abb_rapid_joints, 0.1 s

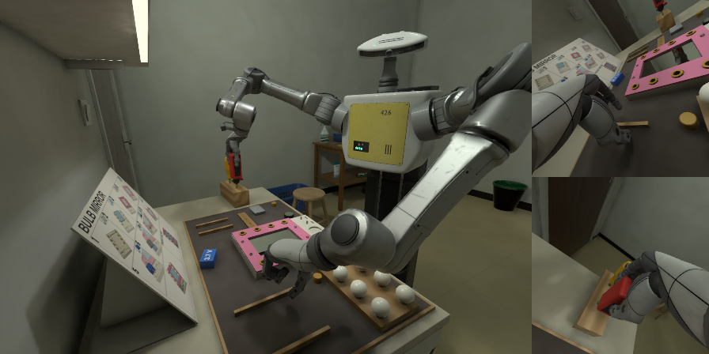R joints 112 82 -118 112 -94 97 -34, 481 -430 189, 3 -1 -100, -21 -98 1, 39, tips 14 23 134, 26 77 136, 7 78 135, -12 75 131. L joints 95 46 -134 83 41 31 50, 714 119 49, 7 -25 -97, -27 93 -26, 27, tips 14 -21 134, 16 -81 135, 7 -47 80, -11 -43 71. Torso joints 685. Base. Camera 1000 444 426, -59 -75 -29, -77 63 -5
T_ROB_R: MoveAbsJ [111.8,82.4,-117.8,112.2,-94.5,97.5,-33.5], vmax, fine, tool0;
T_ROB_R: g_MoveTo 38.6;
T_ROB_R: Set_thumb [14.0,22.8,134.0];
T_ROB_R: Set_index [25.9,77.1,135.9];
T_ROB_R: Set_middle [7.3,78.0,135.4];
T_ROB_R: Set_ring [-12.2,75.4,131.5];
T_ROB_L: MoveAbsJ [94.8,46.4,-134.1,82.7,41.3,31.1,50.1], vmax, fine, tool0;
T_ROB_L: g_MoveTo 27.3;
T_ROB_L: Set_thumb [13.6,-20.5,134.1];
T_ROB_L: Set_index [16.1,-81.3,135.4];
T_ROB_L: Set_middle [6.9,-46.7,80.5];
T_ROB_L: Set_ring [-10.7,-43.4,71.4];
Set_torso [685.0];
Set_base [0.0,0.0,0.0];

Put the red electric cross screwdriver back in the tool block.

T_ROB_R: MoveAbsJ [111.8,82.4,-117.8,112.1,-94.4,97.5,-33.7], vmax, fine, tool0;
T_ROB_R: g_MoveTo 38.7;
T_ROB_R: Set_thumb [14.4,23.9,133.7];
T_ROB_R: Set_index [26.0,78.3,136.0];
T_ROB_R: Set_middle [7.2,78.5,135.2];
T_ROB_R: Set_ring [-12.1,76.7,131.5];
T_ROB_L: g_MoveTo 27.1;
T_ROB_L: Set_thumb [13.4,-20.7,134.4];
T_ROB_L: Set_index [16.5,-81.7,135.2];
T_ROB_L: Set_middle [6.1,-46.8,80.4];
T_ROB_L: Set_ring [-10.7,-43.4,72.2];
